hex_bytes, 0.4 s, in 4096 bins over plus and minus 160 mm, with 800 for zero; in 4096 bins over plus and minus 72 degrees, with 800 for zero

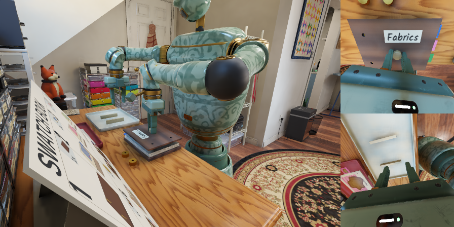R -258 208 840, 0 100 0, 79 0 62, 44. L -63 254 595, -1 100 0, -42 0 91, 23. Base. Camera 317, 1 31 95, 100 -2 0

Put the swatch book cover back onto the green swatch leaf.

8008008008008008009987FD8048C8800800800FFF800800800
